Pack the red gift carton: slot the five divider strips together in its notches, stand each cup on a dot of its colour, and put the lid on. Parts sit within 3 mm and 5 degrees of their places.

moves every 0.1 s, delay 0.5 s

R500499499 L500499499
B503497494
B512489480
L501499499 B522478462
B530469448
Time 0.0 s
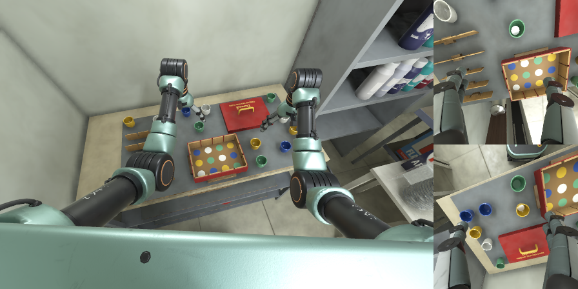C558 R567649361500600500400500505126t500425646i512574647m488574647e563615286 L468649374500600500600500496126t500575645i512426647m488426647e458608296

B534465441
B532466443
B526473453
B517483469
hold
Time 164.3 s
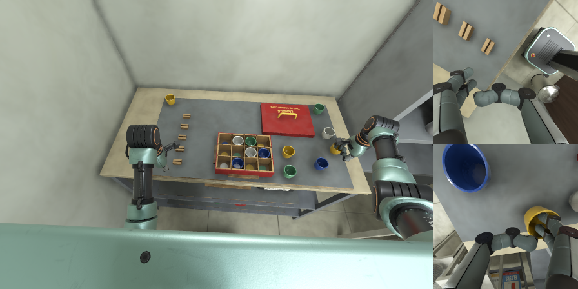C558 R642683344500600500522500598018t500526600i512562647m488560646e605606275 L450663325500600507546506411017t500474600i512438646m488441647e450632246

hold
Rt500501501i500501499m500497500 Lt500499501
Rt500501502i500502499m500496501 Lt500499501
Ri500503498m500495501 Lt500499502
Ri500504498 Lt500500501
Rt500499498i500505498 Lt500501498
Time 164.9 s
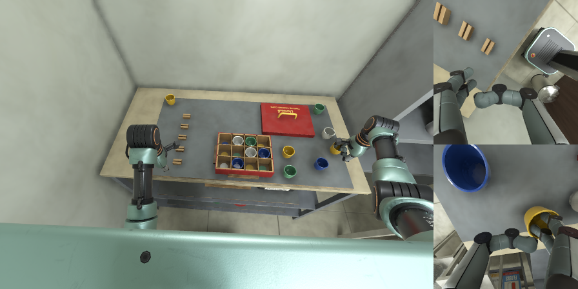C558 R642683344500600500522500598016t500526598i512567647m488551646e605606275 L450663325500600507546506411018t500474598i512438646m488441647e450632246

Ri500507499
hold
hold
R499490499
R498480500
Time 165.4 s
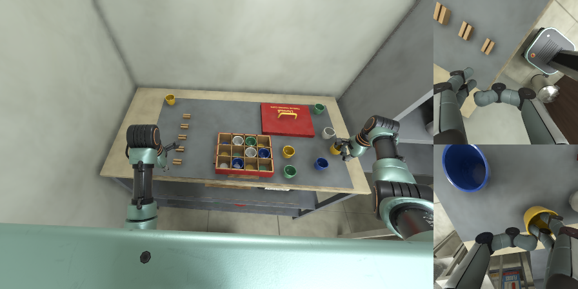C558 R642683344500600500522500598014t500527601i512566646m488549647e605606275 L450663325500600507546506411017t500473601i512438646m488441647e450632246

R496468500 Lt500500501
R490461499
R474463500 Lt500499501
R458471501 Lt500499502
R448482502
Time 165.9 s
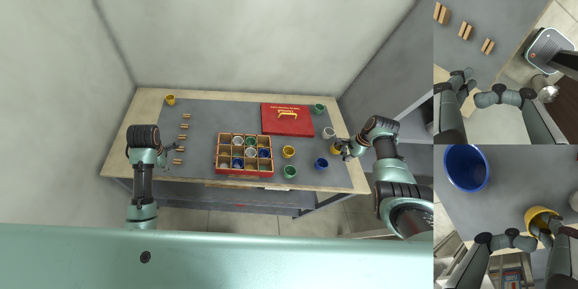C558 R642682344500600500522500598016t500526599i512568647m488550647e605606275 L450663325500600507546506411018t500474598i512438646m488441647e450632246

R444489503
R443494503 Lt500501498
R443497503
R443499503
R443498503
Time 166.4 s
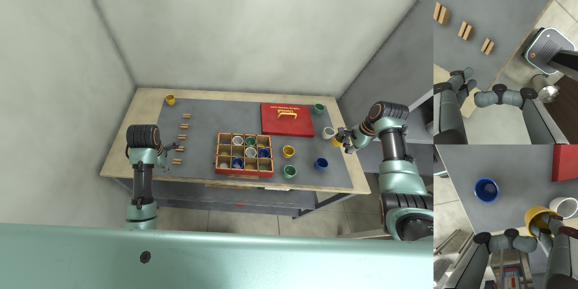C558 R632665345500600500522500598016t500525599i512568647m488550647e607609269 L450663325500600507546506411017t500474600i512438646m488441647e450632247

R443498503
R444499503
R445500503
R443500503 Lt500499501
R445501502
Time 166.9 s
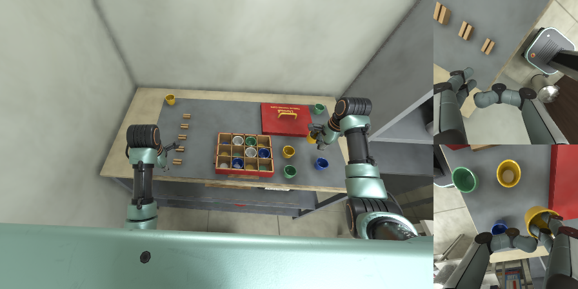C558 R602663347500600500522500598016t500525599i512568647m488550647e592618269 L450663325500600507546506411018t500474599i512438646m488441647e450632246

R449502502 Lt500499502
R459506502 Lt500499502
R470508501 Lt500500501
R484509500 Lt500501498
R496508499
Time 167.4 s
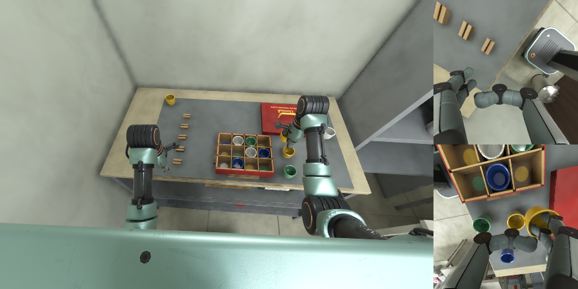C558 R572663349500600500522500598016t500526599i512568647m488550647e567624272 L451663325500600507546506411018t500474599i512438646m488441647e450632246

R501505499 Lt500501498
hold
hold
hold
Lt500500501
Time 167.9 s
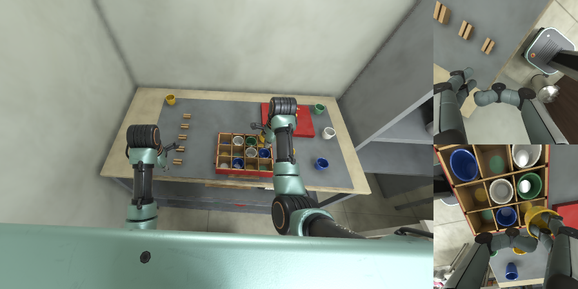C558 R553667350500600500522500598016t500525599i512568647m488550647e551624272 L451663325500600507546506411017t500474600i512438646m488441647e451632246

hold
R501499499 Lt500499501
R502500499 Lt500499501
Lt500499502
R500499499 Lt500500501
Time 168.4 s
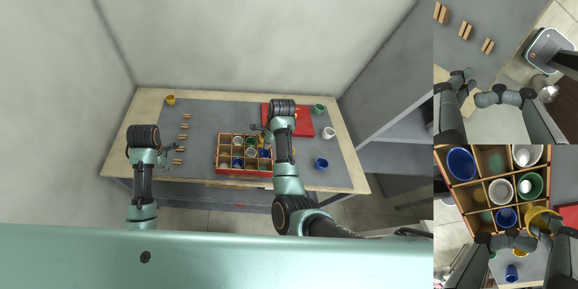C558 R553668350500600500522500598016t500526599i512568647m488550647e551624272 L451663325500600507546506411018t500474598i512438646m488441647e450632246

Lt500501498
hold
R500502499499500500500
R499508499498499500500
R500514499
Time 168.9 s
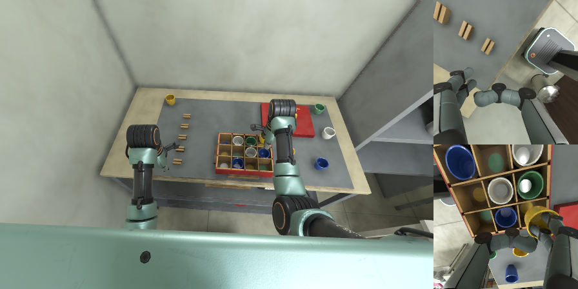C558 R553668350500600500522500598016t500525599i512568647m488550647e551624272 L451663325500600507546506411017t500473601i512438646m488441647e450632246

R500520499
R500521499 Lt500500501
R500519499500500500500
R500515499 Lt500499501
R500510499 Lt500499502
R500505499
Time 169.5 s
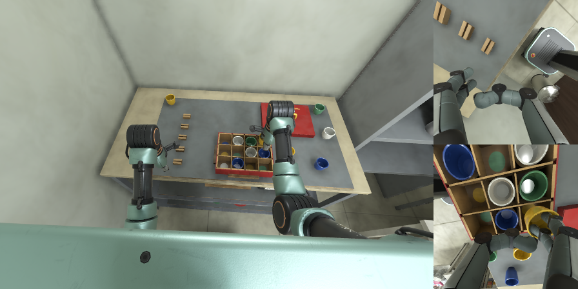C558 R553672350500600498521502598016t500526599i512568647m488550647e552624272 L451663325500600507546506411018t500474598i512438646m488441647e450632246

hold
Lt500501498
hold
hold
Rt500500499i500497499m500510499
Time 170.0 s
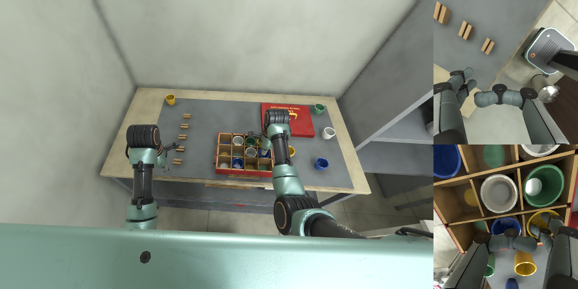C558 R553682350500600497521503598016t500525599i512568647m488550647e552624272 L451663325500600507546506411017t500474600i512438646m488441647e450632246

Rm500513499
Rt500500501m500514498
Rt500500501m500506500
Rt500500501m500499500 Lt500499501
Rt500501501m500496501
Rt500501501 Lt500499502
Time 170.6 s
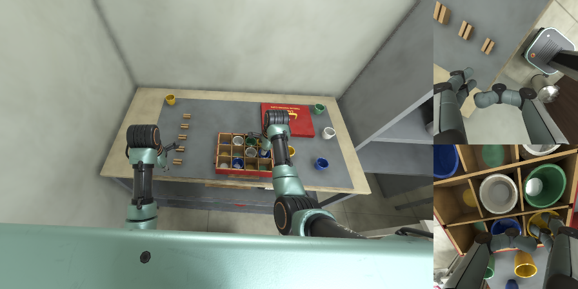C558 R553682350500600498521502598017t500526598i512567647m488551647e552624272 L451663325500600507546506411018t500475599i512438646m488441647e450632246

Rt500501502 Lt500499502
Rt500500501 Lt500500501
Rt500499498 Lt500501498
hold
Lt500501498
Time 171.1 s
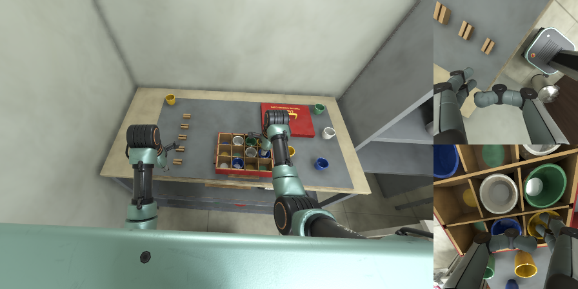C558 R553682350500600498521502598019t500526600i512565646m488560647e552624272 L451663325500600507546506411017t500474600i512438646m488441647e450632246

R500497499
R500488499
R500476498
R501467495t500500501 Lt500500501
R501463490
R503469479501500500500t500501502 Lt500499501
R504475469 Lt500499501
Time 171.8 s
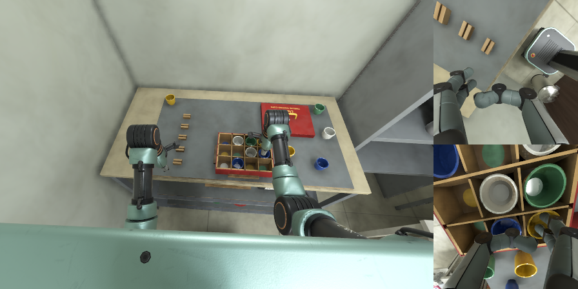C558 R553682350500600498521502598019t500526598i512565646m488559647e552624272 L451663325500600507546506411018t500474598i512438646m488441647e450632246

R506485461502500500500t500501502 Lt500499502
R506493459503500500500t500500501 Lt500500501
R507498458503500500500t500499498 Lt500501498
R507500459503500500500
R505501469503500500500
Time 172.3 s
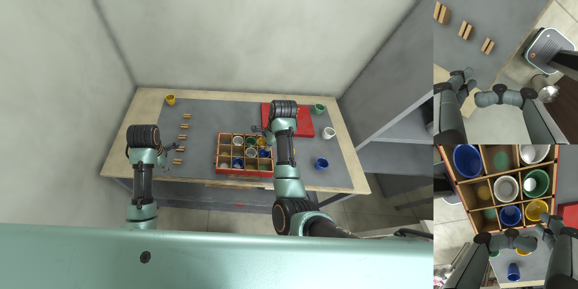C558 R554666346500600499521501598019t500526599i512565646m488559647e551625269 L451663325500600507546506411018t500474599i512438646m488441647e450632246

R503501479502500500500
R501500490
hold
R500499499t500500501 Lt500500501
R500499499
